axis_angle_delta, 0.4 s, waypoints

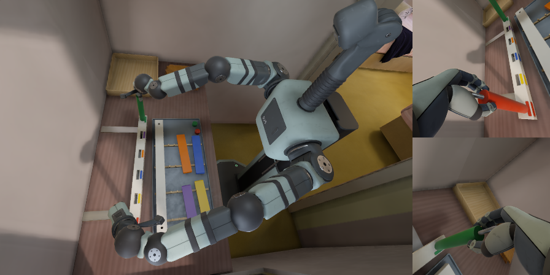R 653 -254 1003, 0 0 -100, 27 -96 0, 21, tips 12 21 104, 20 55 106, 5 54 105, -9 36 46. L 667 272 1004, 1 0 -100, -55 83 0, 21, tips 14 -19 104, 20 -53 105, 5 -53 105, -8 -36 47. Base. Camera 545 392 1727, -22 -49 -84, -98 11 19

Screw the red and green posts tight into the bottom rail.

right position: -0.1 0.2 -0.1; rotation: 0.02 0.02 -1.00 5.7; gripper: 0.6; thumb: 0.3 1.9 -0.6; index: -0.2 -1.0 -0.3; middle: 0.0 -0.6 -0.3; ring: 0.0 -0.1 0.1
left position: -0.1 0.4 0.0; rotation: -0.01 0.02 -1.00 5.5; gripper: 0.6; thumb: -0.2 -1.8 -0.5; index: -0.1 0.9 -0.3; middle: 0.0 0.9 -0.4; ring: 0.0 0.1 0.1
base: 0.0 0.0 0.0
